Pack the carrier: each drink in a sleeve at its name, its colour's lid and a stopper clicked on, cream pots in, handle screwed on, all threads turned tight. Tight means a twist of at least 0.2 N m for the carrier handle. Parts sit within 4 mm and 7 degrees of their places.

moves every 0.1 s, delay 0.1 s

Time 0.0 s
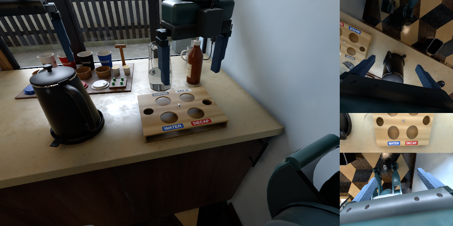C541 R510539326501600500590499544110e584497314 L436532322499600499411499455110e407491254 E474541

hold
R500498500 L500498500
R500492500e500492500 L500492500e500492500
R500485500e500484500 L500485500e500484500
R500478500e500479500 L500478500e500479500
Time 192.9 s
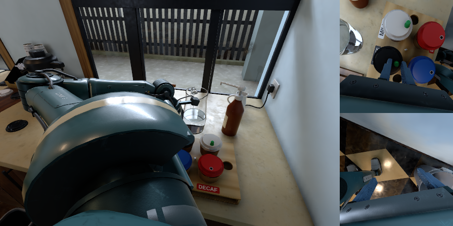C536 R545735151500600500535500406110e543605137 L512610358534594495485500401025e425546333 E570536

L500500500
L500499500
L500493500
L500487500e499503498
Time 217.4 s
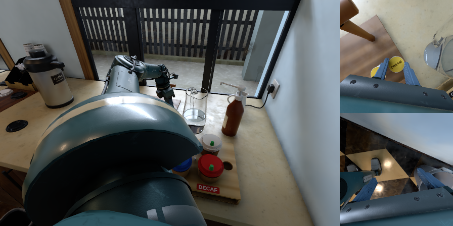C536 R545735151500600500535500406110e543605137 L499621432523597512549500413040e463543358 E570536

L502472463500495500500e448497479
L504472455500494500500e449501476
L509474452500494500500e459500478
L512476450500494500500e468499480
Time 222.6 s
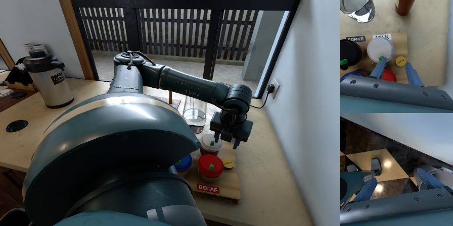C536 R545735152500600500535500406110e543605137 L542600352512597523589500454052e463541358 E570536

L462486539500494500500
L462492541500494500500e459499483
L462496542500495500500e464501483
L462500543500495500500e470501483
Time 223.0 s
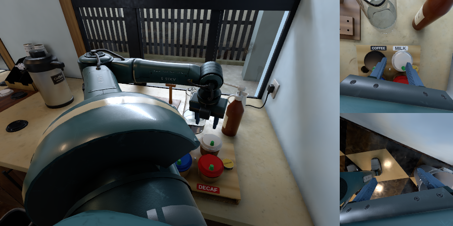C536 R545735152500600500535500406110e543605137 L528596367511597524592499461052e445540350 E570536

L462502543500495500500e475501484
L463504543500495500500e480501486
L465505544501495500500e486500490
L466507545501495500500e492500494
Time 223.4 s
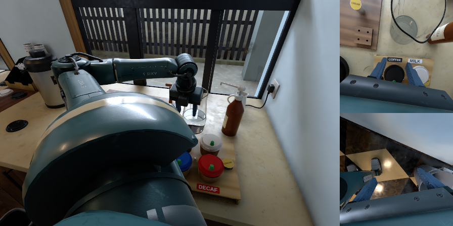C536 R545735152500600500535500406110e543605137 L512597385509597524595499467052e436541344 E570536

L468508546500495500500e497500497
L470510547500495500500e502500503
L472511548501495501500e507500506
L474513549501495501500e512501509
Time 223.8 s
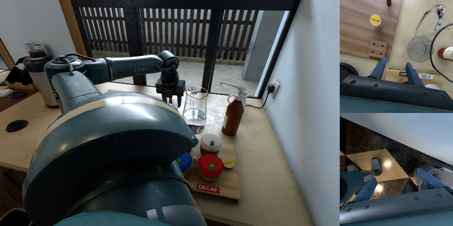C536 R545735151500600500535500406110e543605137 L499600405507597524597499475052e437541345 E570536

L477515549500495500500e517501512
L479518549500496500500e524503514
L482520548501496500500
L486522542501496500500
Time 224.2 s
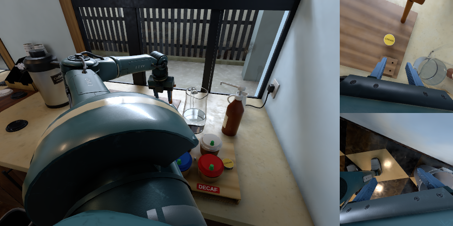C536 R545735151500600500535500406110e543605137 L489607425505597524598499481052e446541351 E570536

L490523534501497500500
L495520522
L499516512501499501500
L500509504
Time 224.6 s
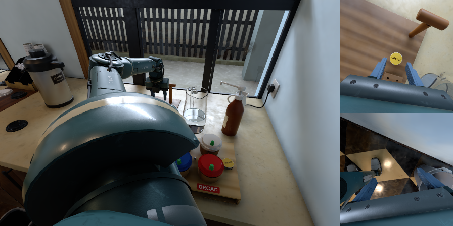C536 R545735151500600500535500406110e543605136 L484616438504597525599500485052e458542356 E570536

L501504501
hold
hold
hold
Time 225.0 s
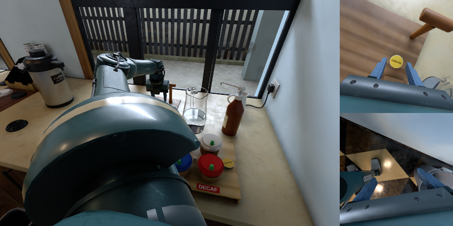C536 R545735151500600500535500406110e543605137 L485617439504597526599500485052e458543356 E570536

L501505500
L501511500500500499497
L501516500
L501517500500500500497
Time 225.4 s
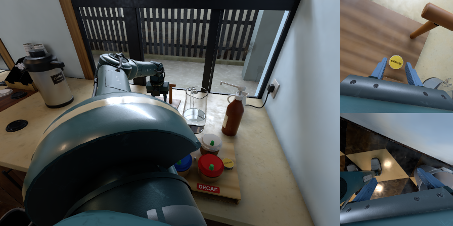C536 R545735151500600500535500406110e543605137 L485623438505597526599499485046e460543357 E570536

L501515500
L500511500500500500497
L500506500
L500502500500500500497
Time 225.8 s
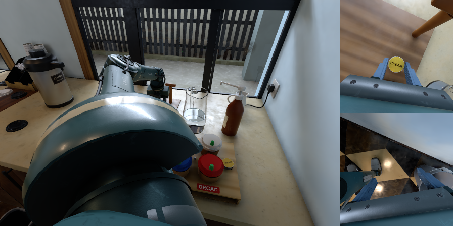C536 R545735151500600500535500406110e543605137 L485626438504597526599500485043e463544358 E570536

hold
L500500500500500500497
hold
hold
L500493499
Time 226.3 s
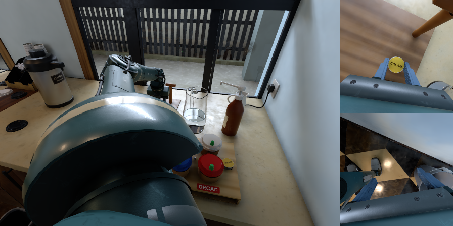C536 R545735151500600500535500406110e543605137 L485627438504597526599500485040e463544358 E570536

L500485496500501500500
L501480484500507500500
L503479471499515500500
L505481459500527500500e454497476
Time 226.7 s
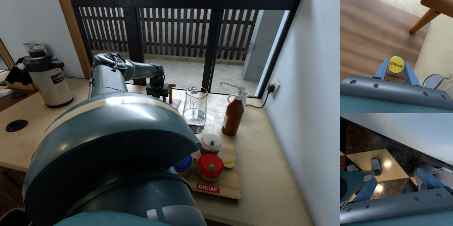C536 R545735151500600500535500406110e543605136 L486619432507597525597500474040e452542354 E570536

L506485451500537500500e454500473
L507490446500543500500e459501473
L507493445500545500500e466499475
L506494444500545500500e471499476
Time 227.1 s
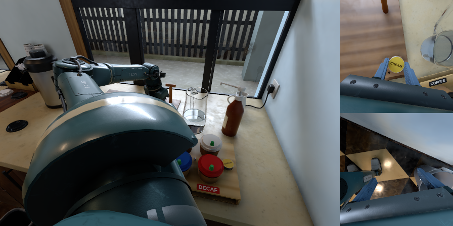C536 R545735152500600500535500406110e543605137 L489614408520597516560501420040e434542343 E570536

L506495443499545500500e475500477
L506495443499545500500e479501478
L505495443499545499500e482500481
L504495444499544499500e485500482
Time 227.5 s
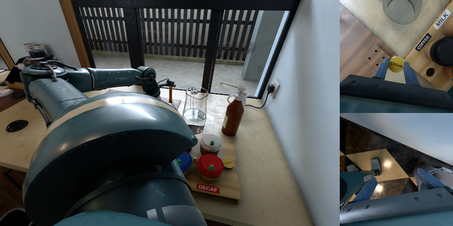C536 R545735152500600500535500406110e543605137 L491611384526597500500500400040e425542333 E570536

L504495444500543500500e488499485
L504495448500538500500e491498488
L503496454499531500500e493497490
L502497466499519500500e495498492
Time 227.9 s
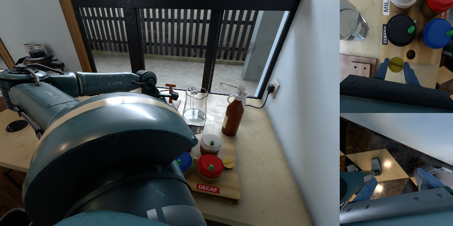C536 R545735152500600500535500406110e543605137 L492610365523597489455501411040e420541327 E570536

L501498478499509500500
L501500489
L501500496
L500500499
